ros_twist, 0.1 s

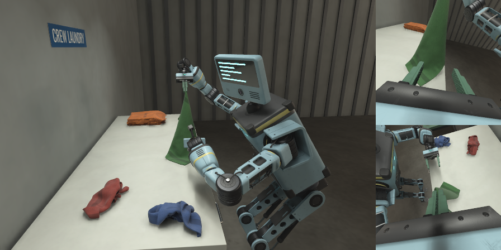R 466 -355 1223, 1 68 -74, 100 -2 0, 3. L 447 -79 984, -2 -97 -24, -100 3 -1, 70. Base. Camera 571 1252 1489, -7 -95 -29, -100 8 -2

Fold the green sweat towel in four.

right_twist: {linear: {x: -0.010, y: 0.045, z: 0.130}, angular: {x: 0.09, y: -0.01, z: 0.00}}
right_gripper: {position: 0.000}
left_twist: {linear: {x: -0.003, y: -0.023, z: -0.005}, angular: {x: -0.36, y: 0.03, z: 0.00}}
left_gripper: {position: 0.070}
cmd_vel: {linear: {x: 0.000, y: 0.000}, angular: {z: 0.00}}
